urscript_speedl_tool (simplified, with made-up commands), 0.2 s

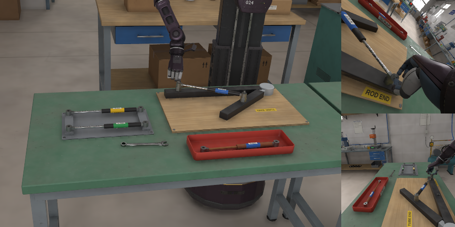R 80 774 1696, 0 100 0, 1 0 -100, 5, tips 14 26 90, 15 50 91, 5 36 62, -8 34 55, -18 33 50. Base. Camera 843, 3 48 88, 100 -6 0

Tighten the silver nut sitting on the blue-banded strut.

speedl(in_tool([-0.001, -0.004, 0.007, 0.04, -0.02, 1.37]), a=5)
rq_move(255)
set_thumb([0.003, 0.021, -0.004])
set_index([0.006, -0.018, -0.008])
set_middle([0.000, 0.000, -0.005])
set_ring([0.000, 0.000, -0.008])
set_little([-0.001, 0.000, -0.005])
set_base([0.000, 0.000, 0.00])
